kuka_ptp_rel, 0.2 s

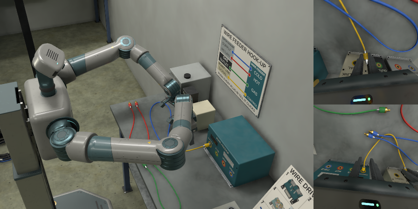R joints 100 39 -100 102 87 -80 63, 657 -203 138, 19 0 -98, 0 100 0, 32. L joints 102 11 -116 84 -97 68 -86, 731 45 67, 32 11 -94, -33 94 0, 18. Torso joints 666. Base. Camera 51 -1278 1364, 29 72 -63, 93 -37 0

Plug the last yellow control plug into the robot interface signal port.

R: PTP_REL {A1 -0.01, A2 -0.01, A3 0.00, A4 -0.08, A5 0.02, A6 0.01, A7 -0.07}
L: PTP_REL {A1 0.50, A2 0.60, A3 0.11, A4 3.57, A5 -0.73, A6 -2.59, A7 -5.97}
L: GRIP(0.0)
